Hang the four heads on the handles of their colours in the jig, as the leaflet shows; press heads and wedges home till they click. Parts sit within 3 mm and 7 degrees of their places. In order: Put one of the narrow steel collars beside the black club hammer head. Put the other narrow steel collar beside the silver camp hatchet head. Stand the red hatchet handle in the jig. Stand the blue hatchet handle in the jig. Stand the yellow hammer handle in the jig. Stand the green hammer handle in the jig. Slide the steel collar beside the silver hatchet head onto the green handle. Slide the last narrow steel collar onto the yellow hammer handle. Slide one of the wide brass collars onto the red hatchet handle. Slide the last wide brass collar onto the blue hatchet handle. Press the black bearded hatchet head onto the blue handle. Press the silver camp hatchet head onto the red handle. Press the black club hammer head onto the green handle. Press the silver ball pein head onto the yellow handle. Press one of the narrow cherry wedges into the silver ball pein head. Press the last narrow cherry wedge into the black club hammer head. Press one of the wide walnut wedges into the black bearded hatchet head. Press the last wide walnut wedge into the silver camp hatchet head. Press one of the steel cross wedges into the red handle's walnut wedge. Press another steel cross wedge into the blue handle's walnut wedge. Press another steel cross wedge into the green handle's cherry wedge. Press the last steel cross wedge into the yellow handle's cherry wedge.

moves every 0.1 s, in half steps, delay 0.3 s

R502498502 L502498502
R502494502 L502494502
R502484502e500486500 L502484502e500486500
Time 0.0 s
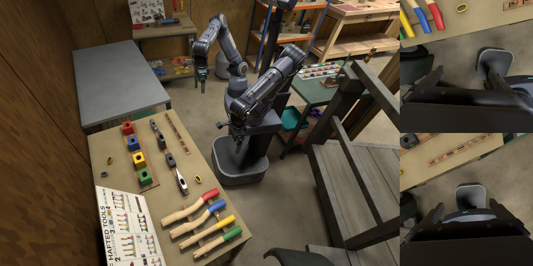C547 R497669501500600500483500598110e523606574 L537690407500600500483500599110e594599451

R502470502e500468500 L502470502e500468500
R502456502e500456500 L502456502e500456500
R501448504e500456500 L500446502e502456502
R500448502e500458500 L500446502e502458502
R502454502e500458500 L500454502e502458502
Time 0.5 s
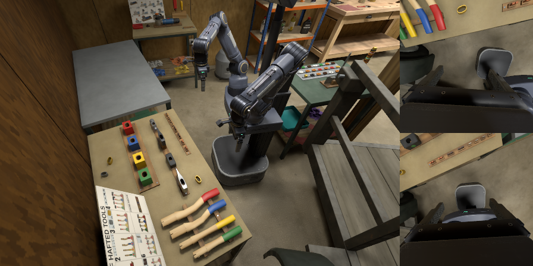C547 R497665501500600500483500598110e523603574 L537685407500600500483500599110e594596451

R502458502e500458500 L502456502e500458500
R503456504e500456500 L502456502e500456500
R503456504e500456500 L503456504e500456500
R503456504e500456500 L503456504e500458500
R500456502e500458500 L500454502e500456500
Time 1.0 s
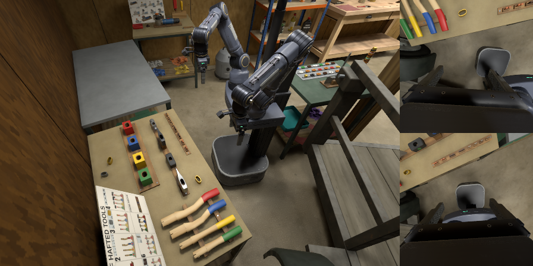C547 R497651500500600500483500598110e523589574 L537671407500600500483500599110e594582451

R500458502e500458500 L502458502e500458500
R502462502e500458500 L502462502e498458498
R504472501e498462500 L502472502e495460497
R503486504 L502486502
hold
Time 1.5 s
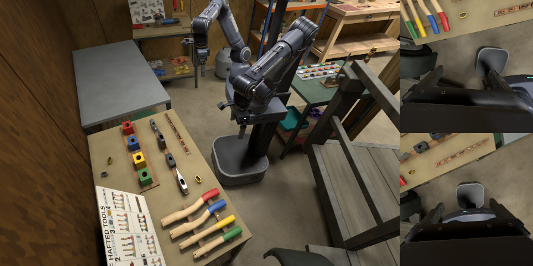C547 R497640501500600500483500599110e523578574 L537660407500600500483500599110e594571451

hold
hold
hold
R502498502
B501501504
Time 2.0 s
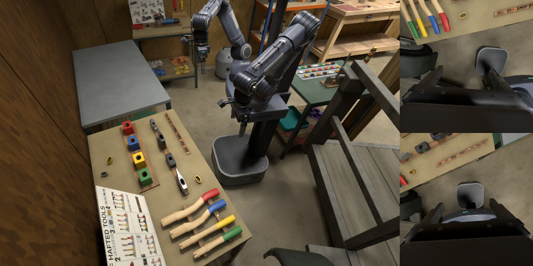C547 R497638501500600500483500598110e523575574 L537659407500600500483500599110e594568451

B504502512
B507503521
B511504530
L500498502 B514506539
B516507548
B518509556
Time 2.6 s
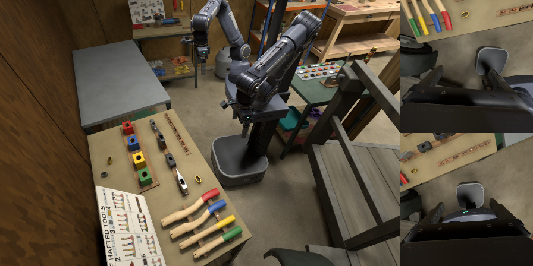C547 R496638497500600500480500598110e520575571 L540658405500600500480500598110e595568450

B521510563
B522510567
B524511572
B526513577
B526513580
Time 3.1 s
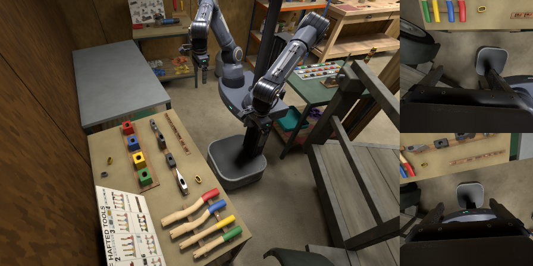C547 R495638471500600500460500591110e501575546 L557658390500600500460500591110e603568446

B527513583
B527513583
B528514584
B528514583
B527513580
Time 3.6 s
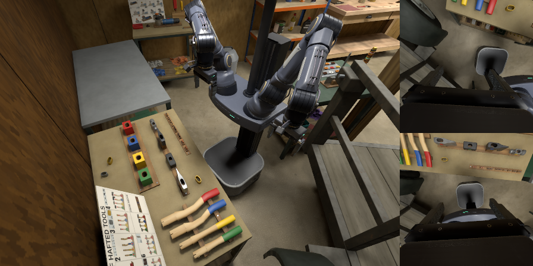C547 R503638437500600500435500576110e487575510 L586658378500600500435500576110e613568444

B525512577
B524512572
B522511566
B520510562
B518508554
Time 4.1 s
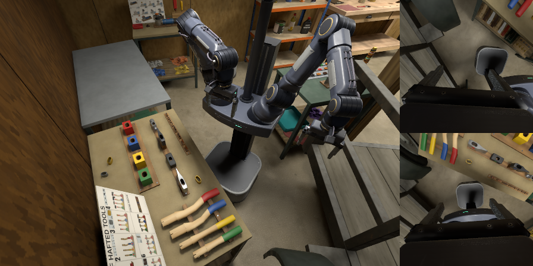C547 R521638406500600500416500554110e484575472 L617658373500600500416500554110e624568445

B516507546
B512505537
B509504529
B507503520
B504502510
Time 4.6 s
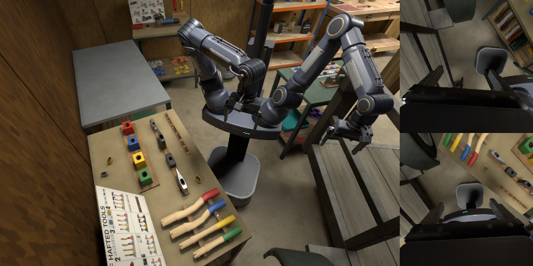C547 R538638388500600500406500535110e488575447 L639658376500600500406500535110e631568447

hold
hold
hold
hold
R496500503500500500460
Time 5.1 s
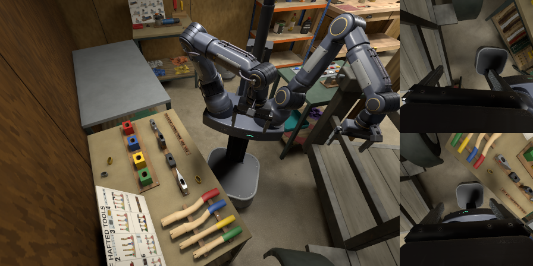C547 R543638385500600500405500531110e490575443 L644658377500600500405500531110e632568448

R482508503500500500460
R465516506498502500460
R444528505496502501500
R428536506496502499460
R412546507496502499465
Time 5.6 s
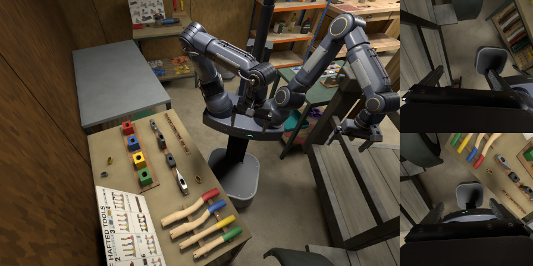C547 R541639385500600500405500531110e488575444 L644658377500600500405500531110e632568448

R406548506496502499500
R402550507496504501500
R406550508496504501500
R406550508494504501500
R404550506
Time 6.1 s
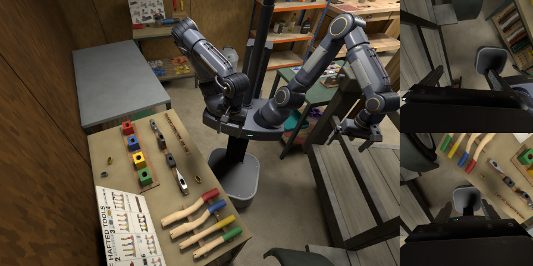C547 R519651386501600496406502533059e479574455 L644658377500600500405500531110e632568448

R402550507496502501500
R404550506494504501500
R402550509494504499500
R406550508496502499500
R406550506494502501500e470516503
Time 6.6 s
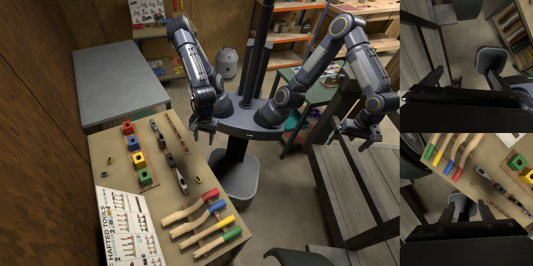C547 R494665388500600492407503536056e474575462 L644658377500600500405500531110e632568448

R406550506494504501500
R404550506494504501500
R404550506494506501500
R401552505494508503500
R403552502494508503500
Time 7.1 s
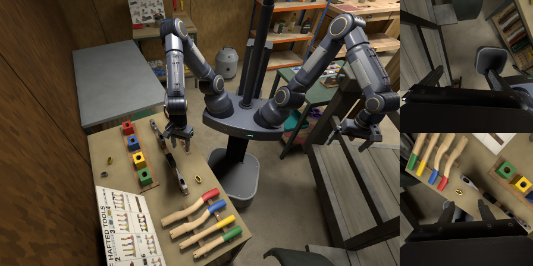C547 R468679389500599488408505538056e466579462 L644658377500600500405500531110e632568448

R403552500493510505500
R404552498491514508500
R404552496489516508500
R404552494490518510500
R401552492490522512500
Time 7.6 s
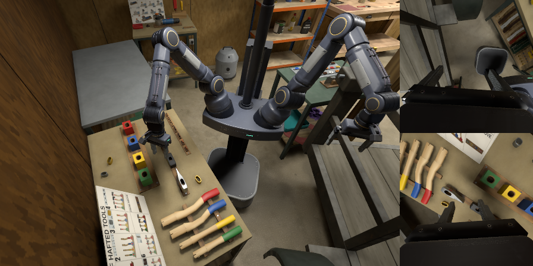C547 R442693390497598483411505545056e457587459 L644658377500600500405500531110e632568448

R405552490488526512500
R405552488486530513500
R406550486486530515500
R406550482487532516500e484550452
R409550477487532516500
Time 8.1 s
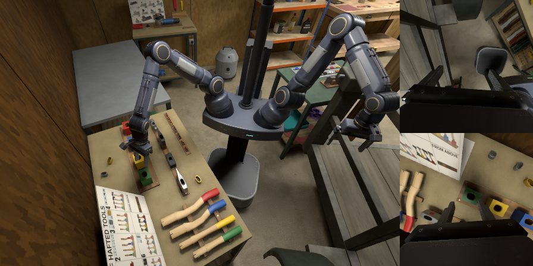C547 R416708388484596475421502561056e449598452 L644658377500600500405500531110e632568448

R408550473487530516500
R409548467488528514500
R412546462492524512500
R413544456494520511500
R425538452495514509500
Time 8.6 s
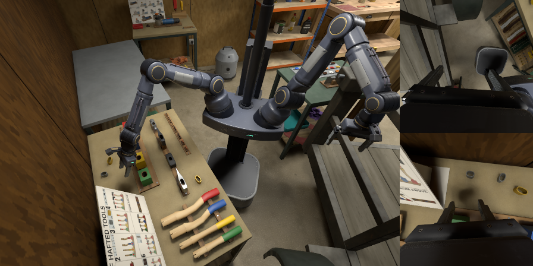C547 R391722382464589472441501581056e445614438 L644658377500600500405500531110e632568448

R439532454497508505500
R459522462498504502500
R473512472
R489502484
hold
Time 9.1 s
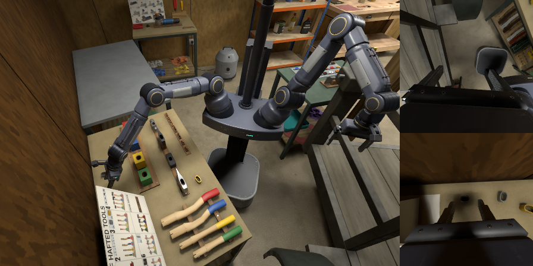C547 R370733371454585475452500588056e441638431 L644658377500600500405500531110e632568448

R502498500
hold
hold
hold
hold
hold
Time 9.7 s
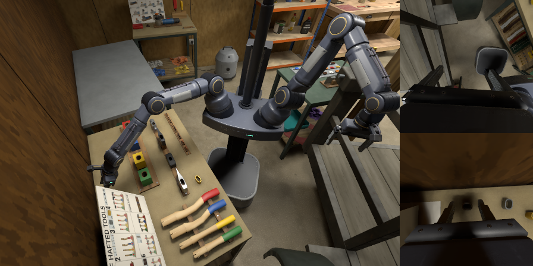C547 R368735368454585475452500588056e441642430 L644658377500600500405500531110e632568448

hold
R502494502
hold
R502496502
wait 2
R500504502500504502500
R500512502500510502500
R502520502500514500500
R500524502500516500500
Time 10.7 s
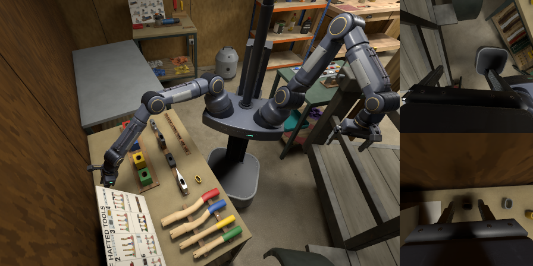C547 R368734369454585475452500588056e441641430 L644658377500600500405500531110e632568448

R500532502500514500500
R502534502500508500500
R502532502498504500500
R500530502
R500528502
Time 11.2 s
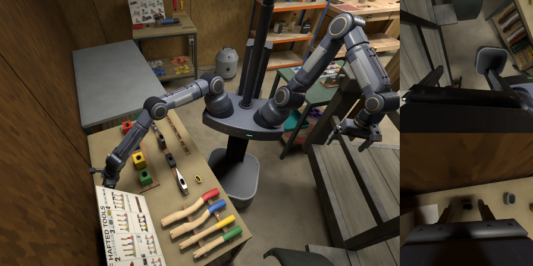C547 R368741369451585481463500593056e444650426 L644658377500600500405500531110e632568448

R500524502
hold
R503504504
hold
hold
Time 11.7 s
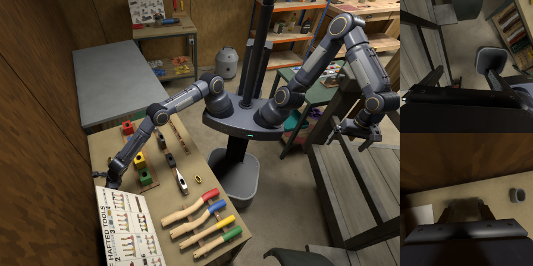C547 R368748369451585481464500593056e445657426 L644658377500600500405500531110e632568448

R500480500
R500464502
R503454508
R509454515502498500500
R517468530500494500500
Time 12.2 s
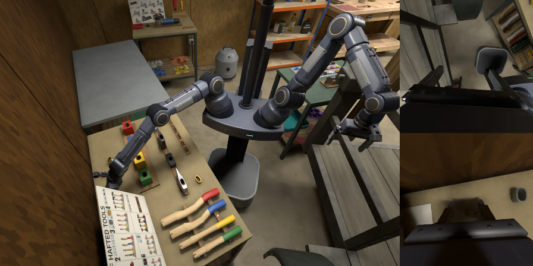C547 R368747369450585481464500593056e444653426 L644658377500600500405500531110e632568448

R526488544500492500500
R527498554500492500500
R527500552500492500500
R524508545500492500500
R520518533
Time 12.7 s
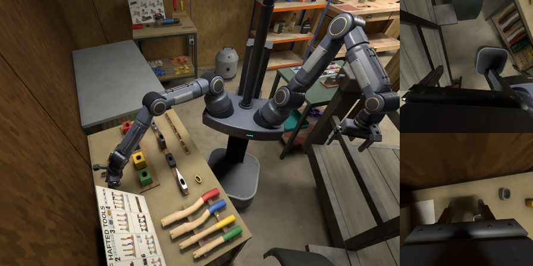C547 R372740376451585479460500592056e444636428 L644658377500600500405500531110e632568448

R512526520
R505532507502498500500
R500532502
R500526502500500500500
R502514500
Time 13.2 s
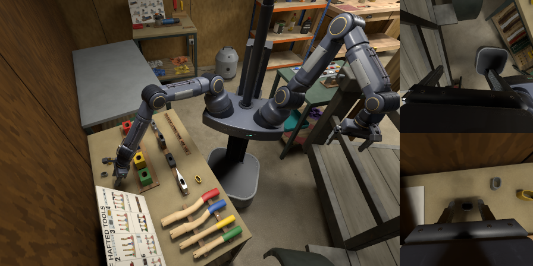C547 R376743384452585477456500590056e444633428 L644658377500600500405500531110e632568448

R502504500
R500498500
R500498502
hold
hold
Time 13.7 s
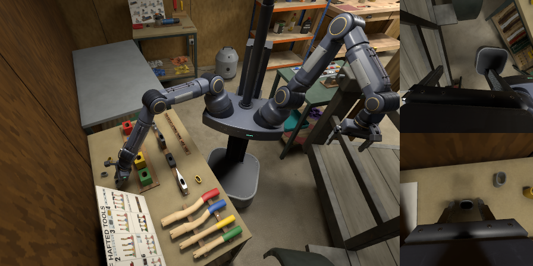C547 R376749385452585477456500590056e444638428 L644658377500600500405500531110e632568448

R500480502
R500464502
R500452500500496500500
R502458500500492500500
R500480500500488500500
R498504498500486500500
R496524501500490500500
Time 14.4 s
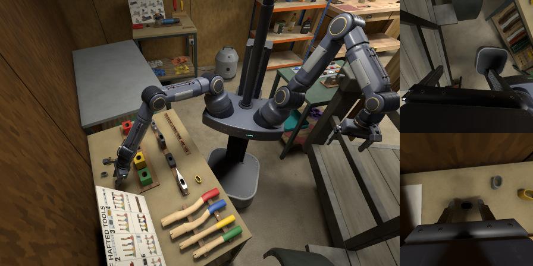C547 R376742384452585476454500589056e443631430 L644658377500600500405500531110e632568448

R500534502
R502534502
R502526500
R500516502
hold
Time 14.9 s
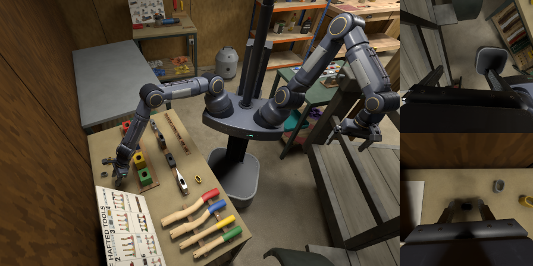C547 R376746384455585472447499585056e440636433 L644658377500600500405500531110e632568448

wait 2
R502498502500500500460
R502498502500500500460
R502498502500500500460
hold
R500498502500500500460
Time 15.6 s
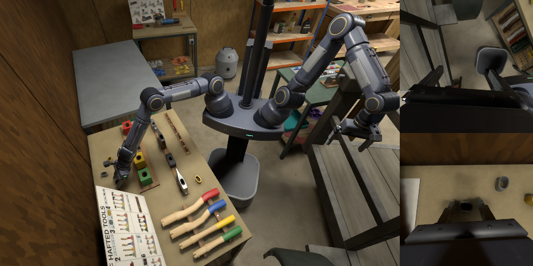C547 R376749384455585472447499585056e440638432 L644658377500600500405500531110e632568448

R500498502498500500490
R500498502498500500490
R500498502500500500490
hold
hold
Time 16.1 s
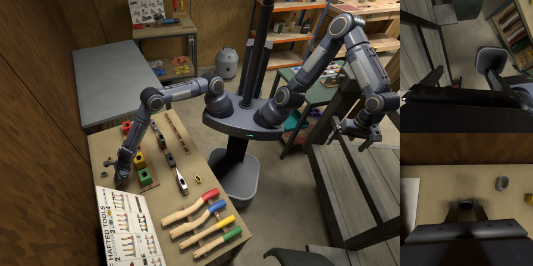C547 R376749384455585472447500585035e440638433 L644658377500600500405500531110e632568448

hold
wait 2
R502482502
R507464503
R520448511
R539442524500502500500
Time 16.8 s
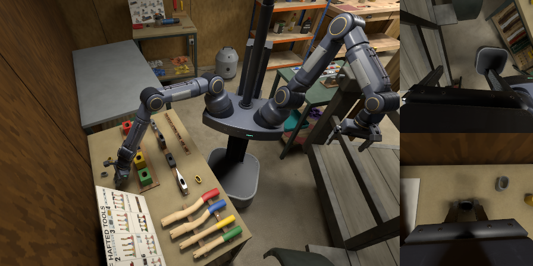C547 R376748384455585472447500585035e440637433 L644658377500600500405500531110e632568448

R555434535
R562434542500504500500
R567434545
R569438545500504500500
R575446546
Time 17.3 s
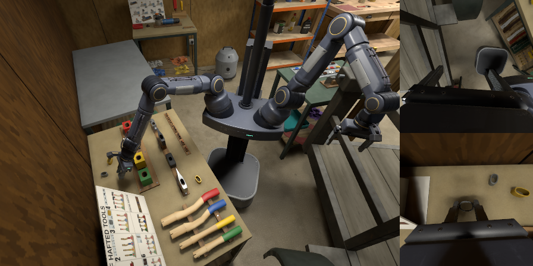C547 R387733391454584473449500586035e450617429 L644658377500600500405500531110e632568448

R581456545502504500500e577444477
R589474544502504498500e583464464
R593494543500504498500e583486453
R592520537500504500500e577514442
R584542530500504502500
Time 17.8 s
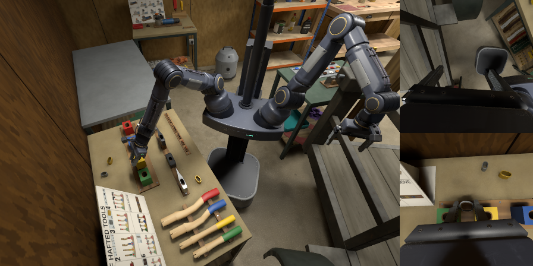C547 R407720402454585474451500587035e469600423 L644658377500600500405500531110e632568448

R575558526
R566568519500502500500
R555568511
R544562509500502500500
R532546507
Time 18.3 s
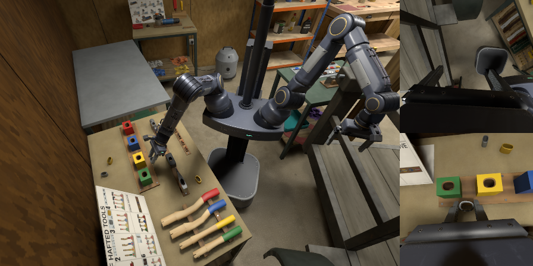C547 R428732409453585475454500589035e485612407 L644658377500600500405500531110e632568448

R521530503
R511516502
hold
hold
hold
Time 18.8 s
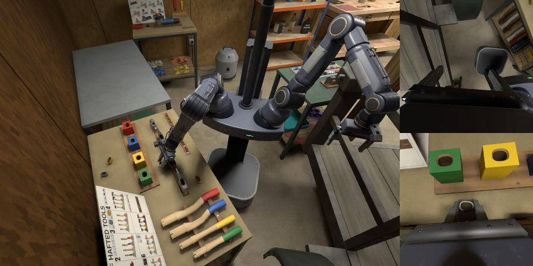C547 R436742410452585476455500589035e491623400 L644658377500600500405500531110e632568448

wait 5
R498500502
hold
hold
hold
R500514500502498500500
R498528500e506534489
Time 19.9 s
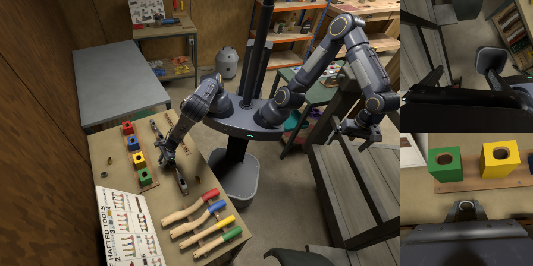C547 R436743410452585476455500589035e491624400 L644658377500600500405500531110e632568448

R498530500502498502500e506538489
R500522502e501528494
Re503512495
hold
R500502502
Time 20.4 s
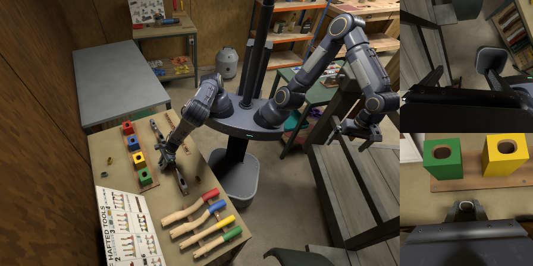C547 R435749410452585477454498589035e491631398 L644658377500600500405500531110e632568448

hold
R500498502
hold
hold
hold
R500500502500500500520
